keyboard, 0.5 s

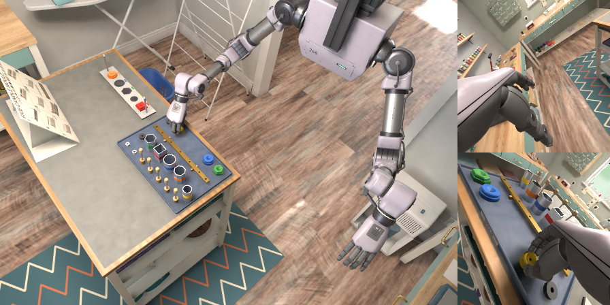R -115 1260 1001, 0 100 0, -32 0 -95, 27, tips 15 24 125, 22 66 126, 5 66 126, -11 40 66, -27 38 60. L 475 1000 366, 0 100 0, 62 0 79, 96, tips 15 12 123, 26 -105 124, 5 -106 125, -16 -106 122, -40 -102 103. Base. Camera 1292, 7 82 57, 100 -9 0

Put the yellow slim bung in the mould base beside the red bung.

R> x17 thumb 2 17 -5 index 0 -6 -2 middle 0 -5 -3 ring 0 0 -3 little 0 0 -3
